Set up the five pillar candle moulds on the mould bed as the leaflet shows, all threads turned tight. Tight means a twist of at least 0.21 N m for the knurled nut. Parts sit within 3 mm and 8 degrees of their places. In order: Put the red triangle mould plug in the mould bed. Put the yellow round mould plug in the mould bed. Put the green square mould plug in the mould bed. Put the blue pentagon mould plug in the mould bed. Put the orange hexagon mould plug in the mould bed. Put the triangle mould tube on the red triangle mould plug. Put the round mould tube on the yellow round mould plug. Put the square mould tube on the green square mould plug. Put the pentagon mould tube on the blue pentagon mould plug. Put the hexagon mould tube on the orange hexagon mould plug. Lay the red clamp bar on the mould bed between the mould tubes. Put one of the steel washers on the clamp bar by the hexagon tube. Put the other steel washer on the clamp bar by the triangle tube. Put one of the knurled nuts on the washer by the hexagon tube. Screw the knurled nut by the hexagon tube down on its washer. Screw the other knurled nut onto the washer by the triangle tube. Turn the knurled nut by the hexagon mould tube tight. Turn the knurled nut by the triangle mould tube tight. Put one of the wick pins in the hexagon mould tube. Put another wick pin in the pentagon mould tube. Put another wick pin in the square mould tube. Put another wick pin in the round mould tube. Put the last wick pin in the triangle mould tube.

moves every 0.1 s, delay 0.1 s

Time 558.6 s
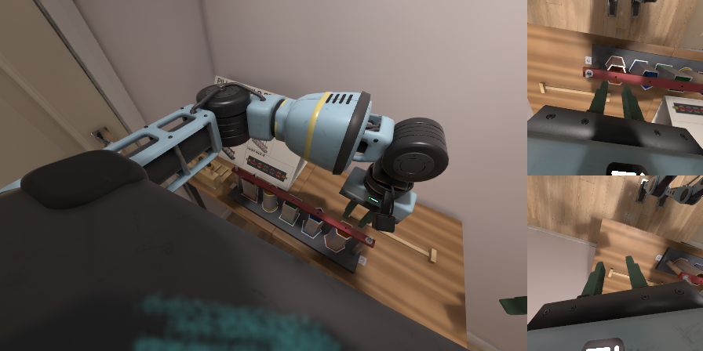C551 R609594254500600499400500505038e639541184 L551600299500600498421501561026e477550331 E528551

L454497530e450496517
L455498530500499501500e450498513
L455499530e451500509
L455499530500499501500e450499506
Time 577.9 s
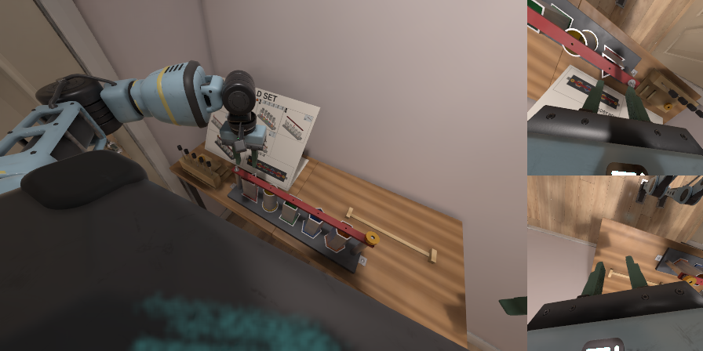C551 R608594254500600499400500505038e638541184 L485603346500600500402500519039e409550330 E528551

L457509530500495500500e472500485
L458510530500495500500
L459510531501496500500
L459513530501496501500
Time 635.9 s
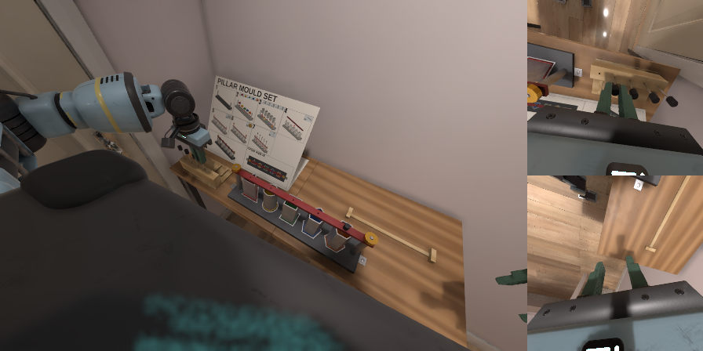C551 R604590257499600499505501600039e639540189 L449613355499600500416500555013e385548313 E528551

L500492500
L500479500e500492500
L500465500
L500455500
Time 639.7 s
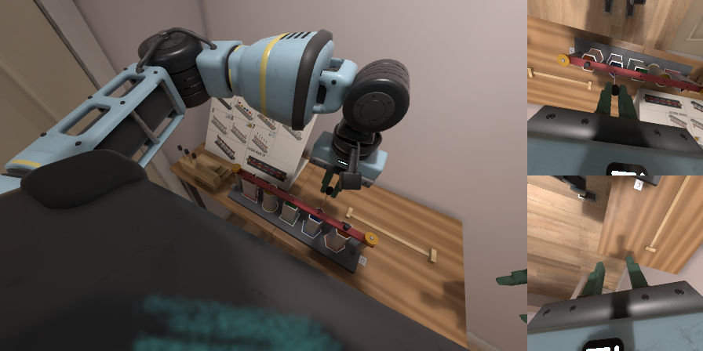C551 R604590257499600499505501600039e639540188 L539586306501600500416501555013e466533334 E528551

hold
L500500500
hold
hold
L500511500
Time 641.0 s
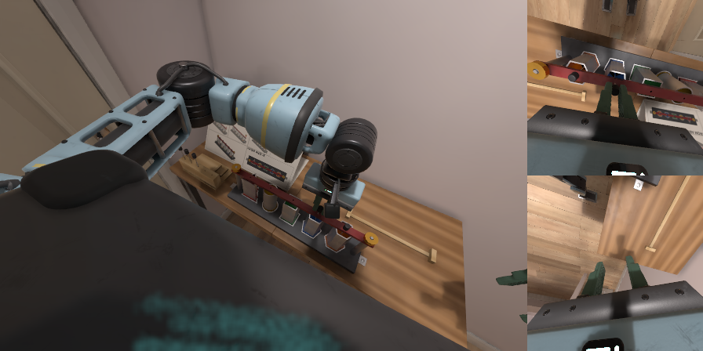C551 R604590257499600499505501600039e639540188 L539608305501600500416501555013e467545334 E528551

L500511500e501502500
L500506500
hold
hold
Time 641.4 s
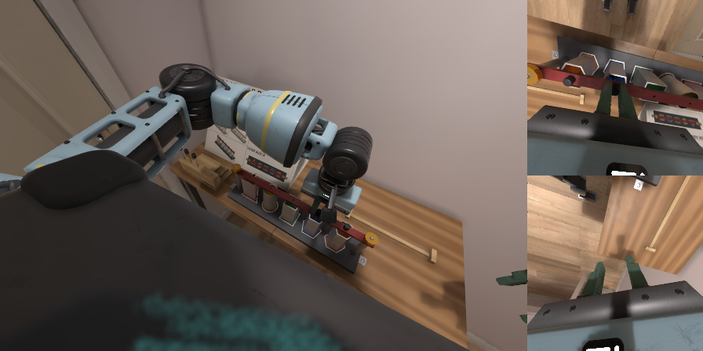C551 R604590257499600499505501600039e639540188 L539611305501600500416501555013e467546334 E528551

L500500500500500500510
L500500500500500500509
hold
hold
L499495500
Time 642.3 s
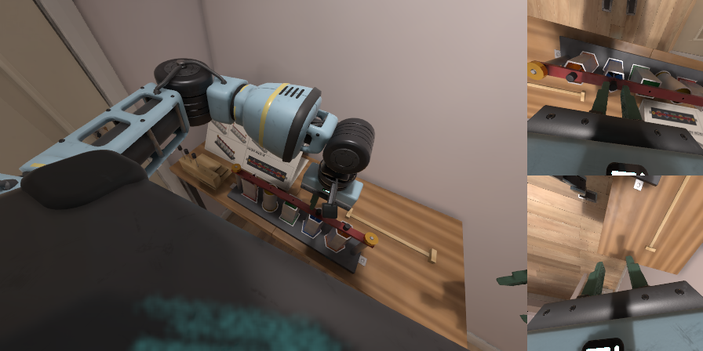C551 R604590257499600499505501600039e639540188 L536605307501600500416501555022e463542336 E528551

L462490522
L456493525
L455495525e449495501
L456496525e450495498
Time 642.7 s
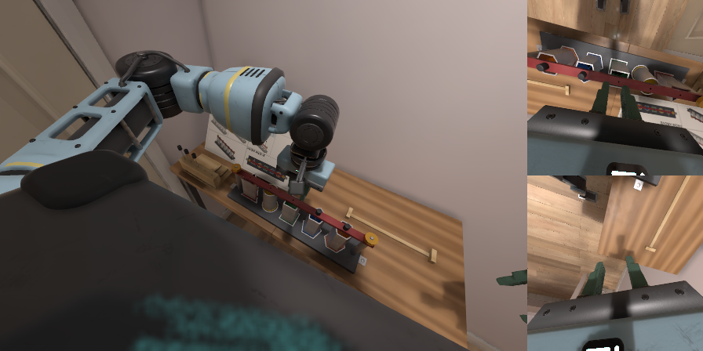C551 R604590257499600499505501600039e639540188 L519601316501600500416501555022e442540337 E528551

L456497526e450499495
L455500525e451502492
L455499526500500501500e452501489
L455501526e455502486
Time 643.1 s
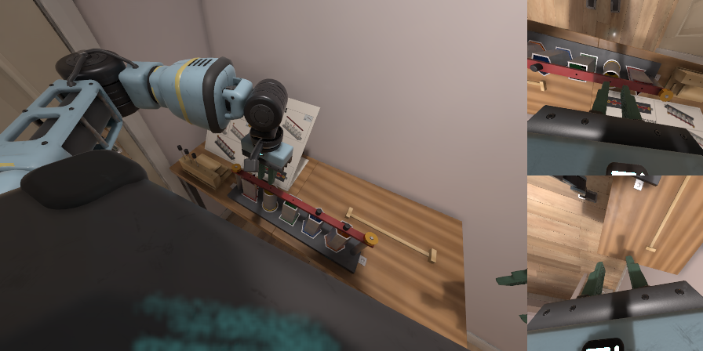C551 R604590257499600499505501600039e639540188 L499600328501600500416501555022e419541334 E528551

L455502525
L456501525
L455502526
L455502526
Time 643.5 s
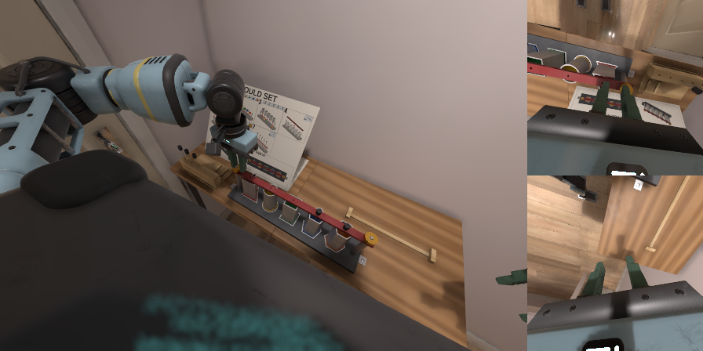C551 R604590257499600499505501600039e639540188 L479600339501600500416501555022e401543325 E528551

L455503526
L455503526
L455503526
L458504524
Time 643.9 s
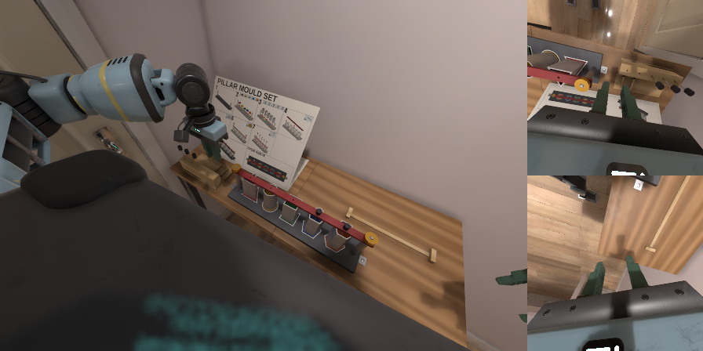C551 R604590257499600499505501600039e639540188 L459602351500600500416500555022e388545316 E528551

L462505522
L469507518
L480508512
L489506506
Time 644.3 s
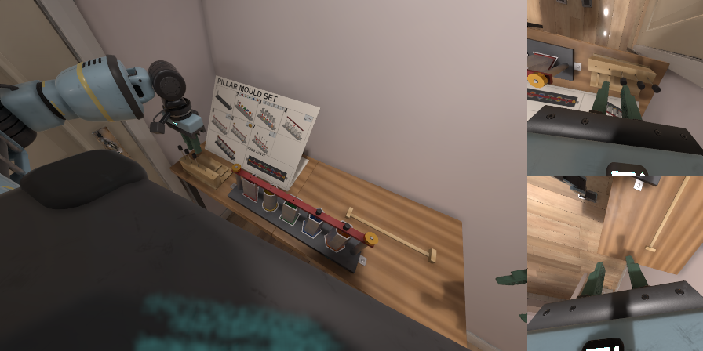C551 R604590257499600499505501600039e639540188 L444604359500600500416500555022e383546311 E528551

L496503502
hold
hold
L500500500499500500500
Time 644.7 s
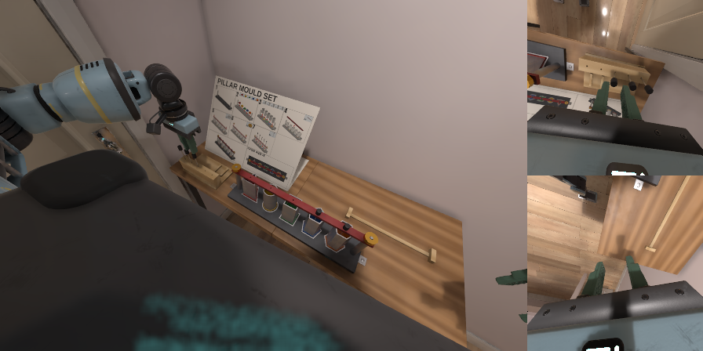C551 R604590257499600499505501600039e639540189 L442605360500600500416500555022e383546311 E528551

hold
hold
L500509499
L500518499e501499501
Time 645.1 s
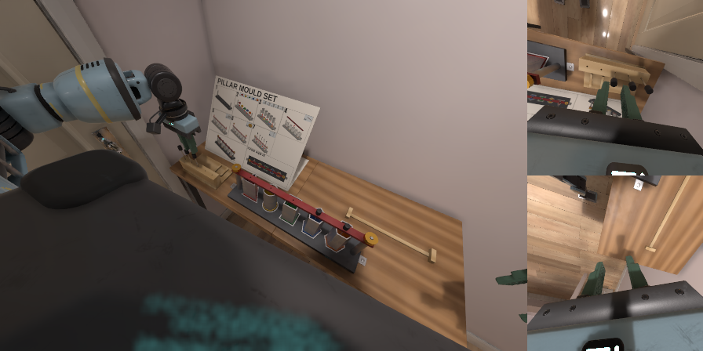C551 R604590257499600499505501600039e639540189 L442607360500600499416501555022e383546311 E528551

L500518499
L500511501
L500507500
hold
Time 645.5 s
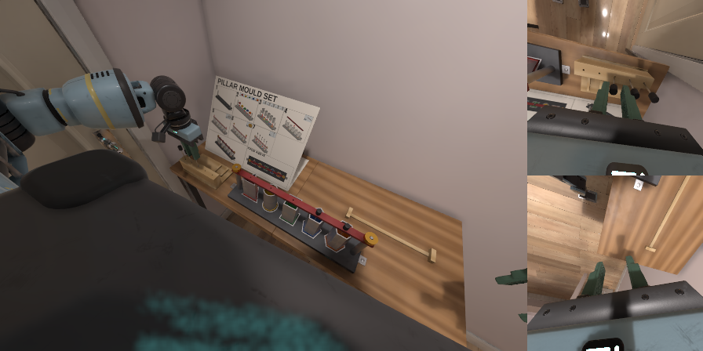C551 R604591257499600499505501600039e639540189 L442613360500600499416501555022e383546311 E528551

hold
hold
L500500500500500500485
hold
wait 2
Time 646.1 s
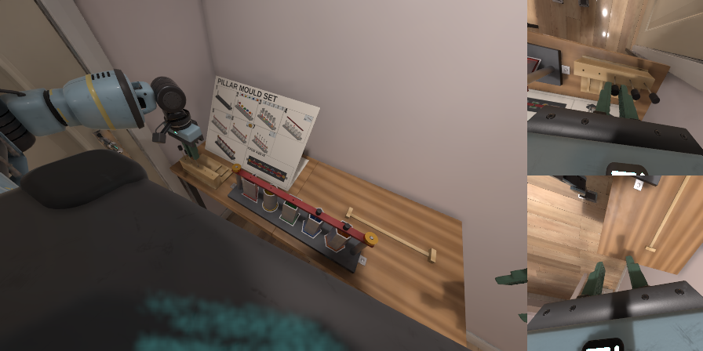C551 R604591257499600499505501600039e639540189 L442613360500600499416501555013e383546311 E528551

L500492500
L500478500
L500464500
L500454500
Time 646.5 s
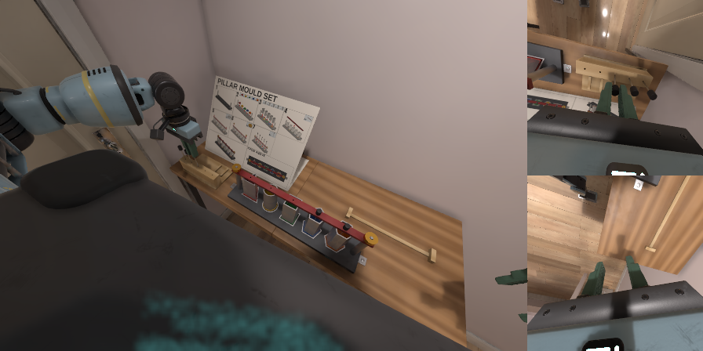C551 R604591257499600499505501600039e639540189 L442606360500600499416501555013e383545311 E528551

L503454498
L507463496
L517471491
L529476485
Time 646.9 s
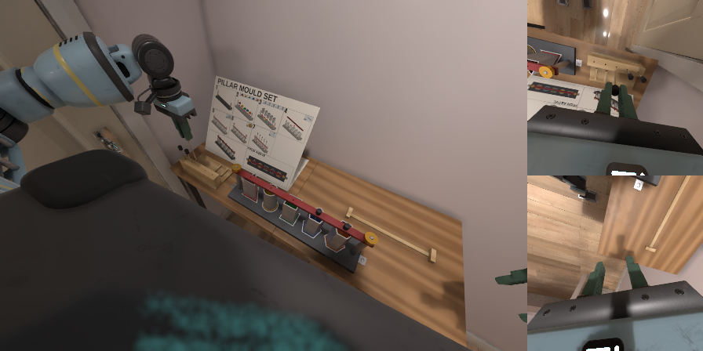C551 R604591257499600499505501600039e639540189 L444588359500600499416501555013e385542312 E528551

L539481480e518489516
L545486476e522487518
R500500500 L547490474
L547493474
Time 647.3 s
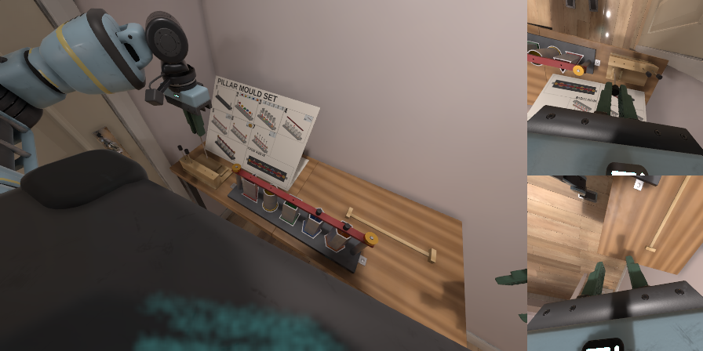C551 R604590257499600499505501600039e639540189 L462580350500600500416500555013e394537320 E528551

L547496474500500500500
L548497474
L549498473e539489519
L548500473500500499500e540488516
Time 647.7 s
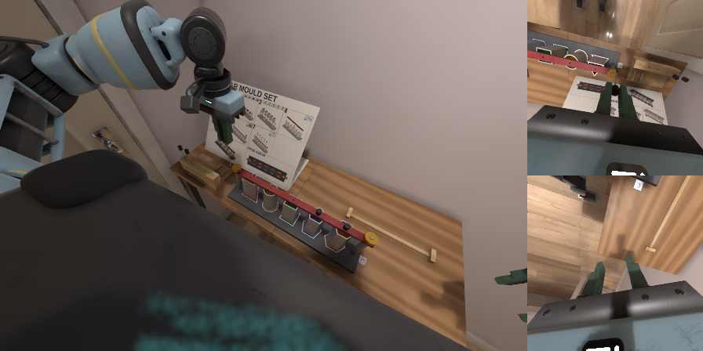C551 R604590257499600499505501600039e639540189 L483578338499600500416500555013e410533329 E528551

L548501474
L548501474
L547504474
L547505474
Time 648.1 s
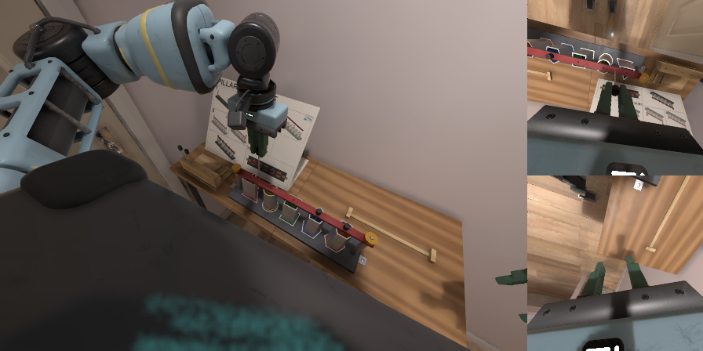C551 R604590257499600499505501600039e639540189 L504579326500600500416500555013e431530335 E528551

L543506477e546495503
L534506481501500499500
L523507487
L511508494
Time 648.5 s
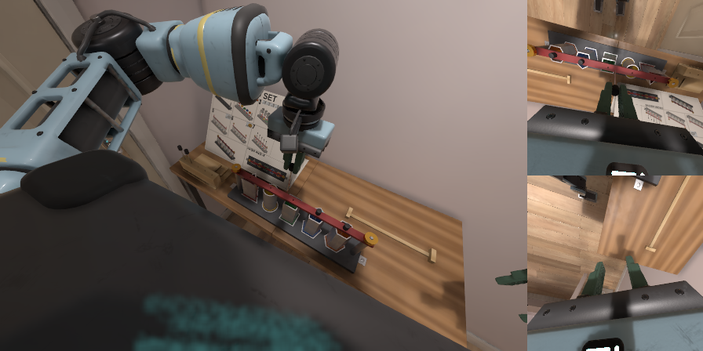C551 R604590257499600499505501600039e639540189 L521581317500600500416500555013e447529336 E528551

L504507499
hold
L500501500
hold
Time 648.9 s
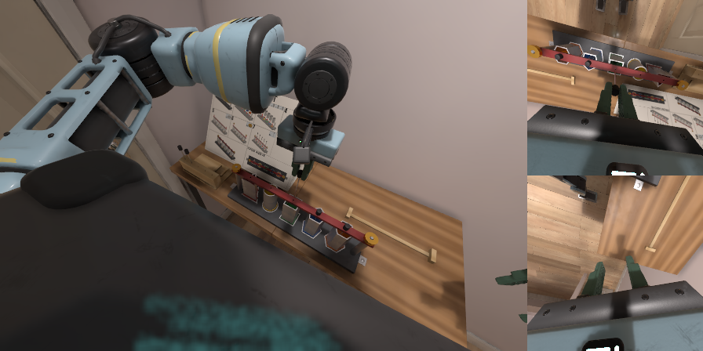C551 R604590257499600499505501600039e639540189 L524584316501600500416500555013e449530336 E528551

hold
L499503500
L499506501
L499506501
L500504501
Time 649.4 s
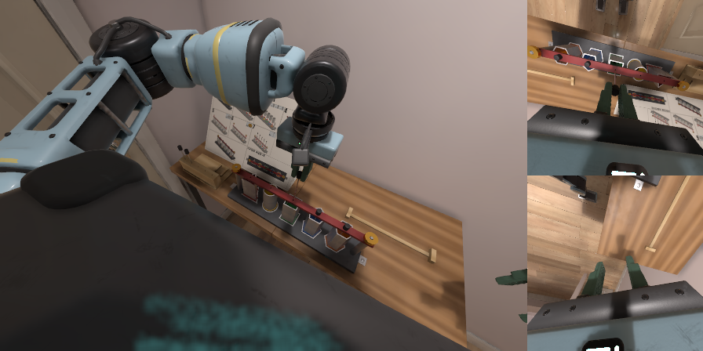C551 R604590257499600499505501600039e639540188 L523585316501600500416500555013e448531336 E528551

L500503500
L500503500
L500502500
L500501500
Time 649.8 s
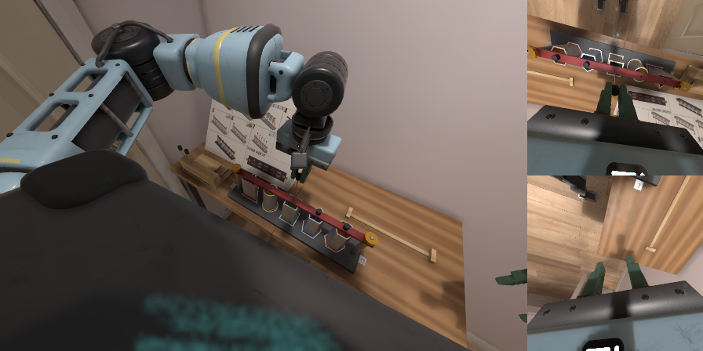C551 R604590257499600499505501600039e639540189 L523587316501600500416500555013e449532336 E528551

hold
hold
L500511500
L500523500
L500531500
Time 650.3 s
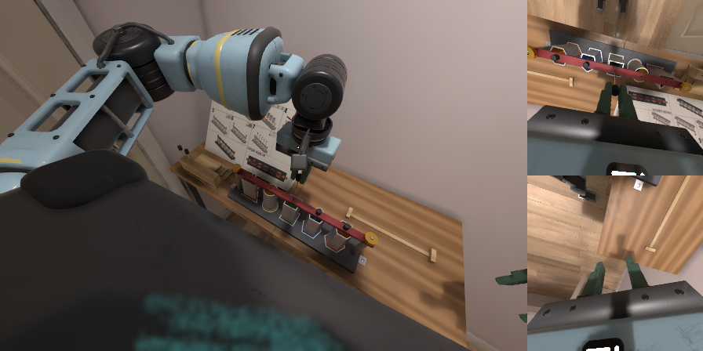C551 R604590257499600499505501600039e639540189 L523591316501600500416500555013e449535337 E528551

L500534500
L500531500500500500500e502513501
L500525500
L500517500
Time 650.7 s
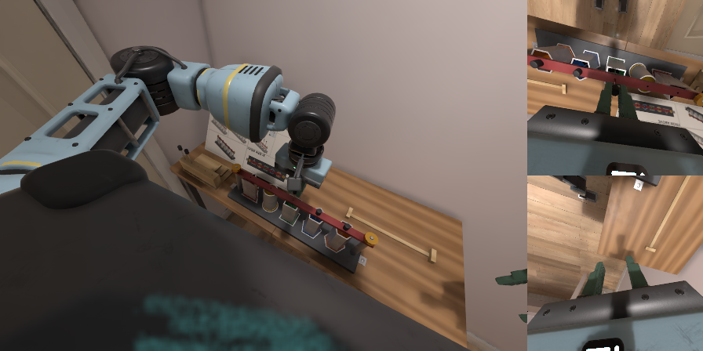C551 R604590257499600499505501600039e639540188 L523604316500600500416500555013e450541337 E528551

L500513500
L500511500
L500511500
L500507500
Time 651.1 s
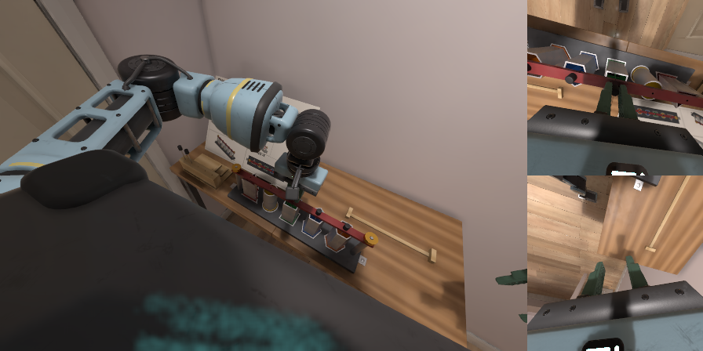C551 R604590257499600499505501600039e639540189 L523610316501600500416500555013e450544337 E528551

hold
hold
L500501500500500500510
L500501500500500500509
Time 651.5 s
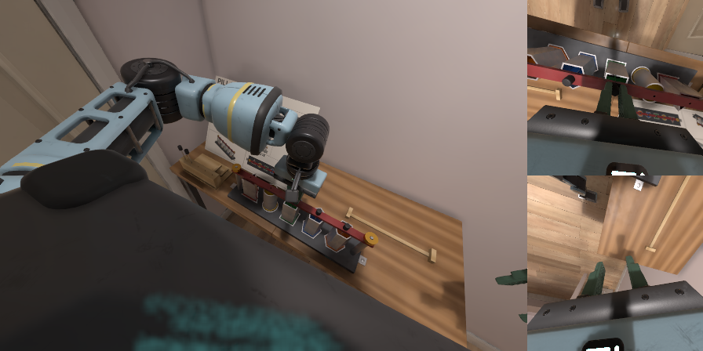C551 R604590257499600499505501600039e639540189 L523611316501600500416500555013e450544338 E528551

hold
hold
L500494500
L499485501
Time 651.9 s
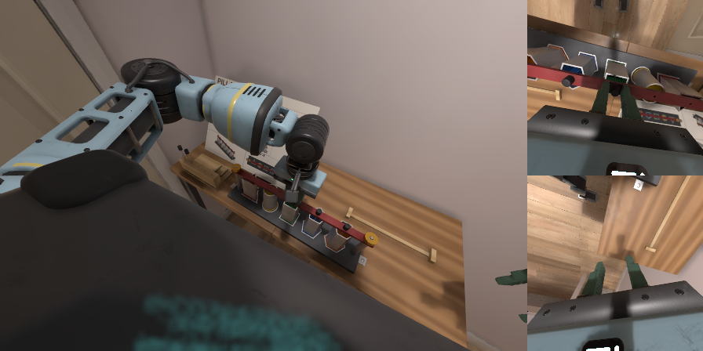C551 R604590257499600499505501600039e639540189 L523611316500600500416500555022e450544337 E528551

L492481504
L482484509
L471488516
L461490522e456493497
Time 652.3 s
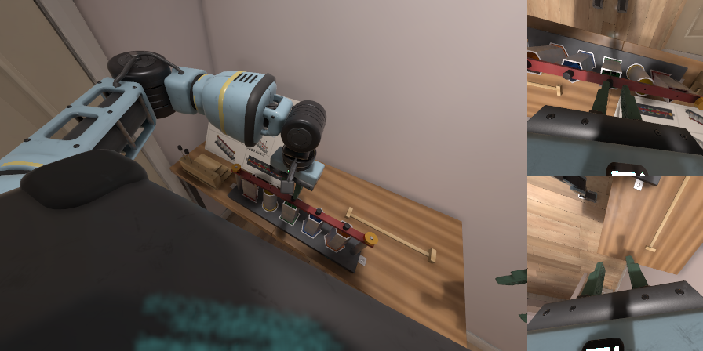C551 R604590257499600499505501600039e639540189 L518604319501600500416500555022e440541338 E528551

L456492525e451494494
L454495526e450498491
L454497525499500501500e453501489
L454497525e453502485
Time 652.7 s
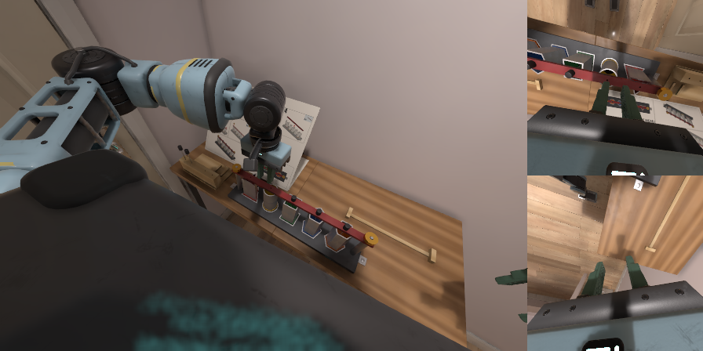C551 R604590257499600499505501600039e639540188 L498601330501600500416500555022e419539333 E528551

L454499526e457503483
L454499526e460502481
L454501525
L455499526
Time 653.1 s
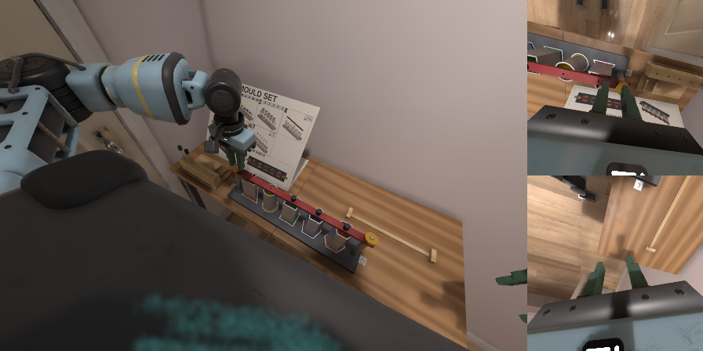C551 R604590257499600499505501600039e639540188 L478600341500600500416500555022e400541325 E528551

L455502525
L454502526
L454503526
L455504525
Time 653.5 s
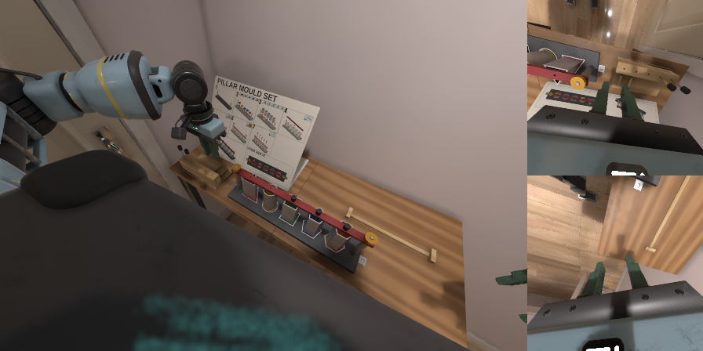C551 R604590257499600499505501600039e639540188 L457601352500600500416500555022e388543315 E528551

L457504524
L460505523500500501500
L468507518
L479509512
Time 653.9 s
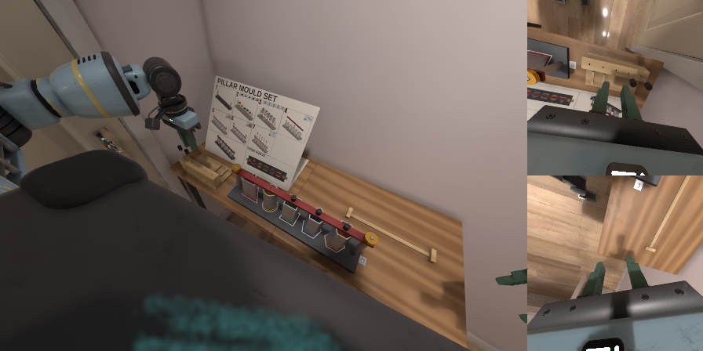C551 R604590257499600499505501600039e639540188 L439603363500600499416500555022e382545310 E528551

L489507506
L496503502
hold
hold
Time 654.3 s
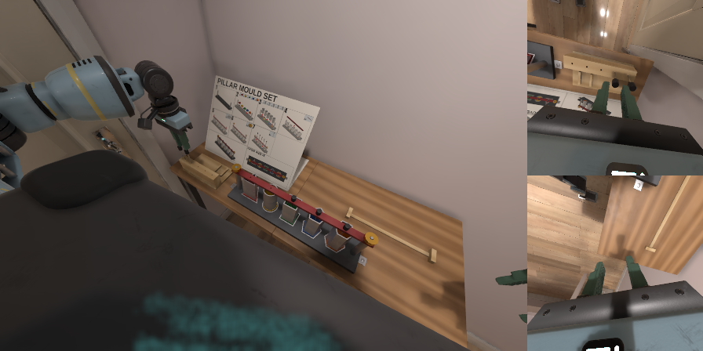C551 R604590257499600499505501600039e639540188 L434605365499600499416500555022e382545309 E528551

L501510500
L500518500
L500517501
L500512501
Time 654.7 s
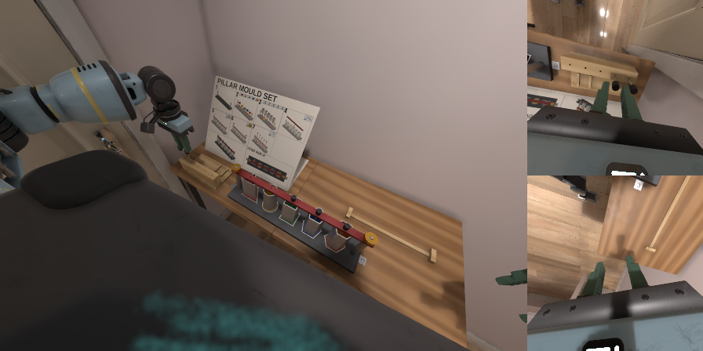C551 R604590257499600499505501600039e639540188 L434610365499600499416500555022e382546310 E528551

L500506500e501497501
hold
hold
hold
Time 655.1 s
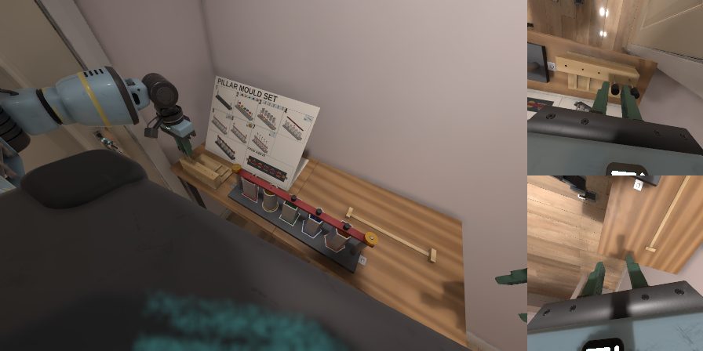C551 R604591257499600499505501600039e639540189 L434613365499600500416500555022e382546310 E528551

L500500500500500500485
hold
hold
hold
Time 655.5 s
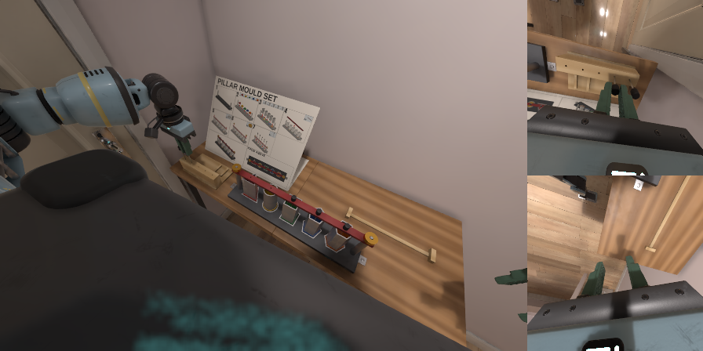C551 R604591257499600499505501600039e639540189 L434613365499600499416500555013e382546310 E528551

L500498500
L500487500
L500474500
L500462500
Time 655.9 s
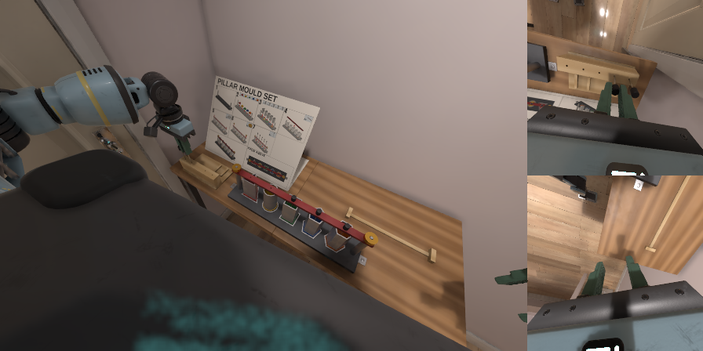C551 R604591257499600499505501600039e639540189 L434609365499600500416500555013e382545310 E528551

L501456500
L503461498
L508469496
L519476490
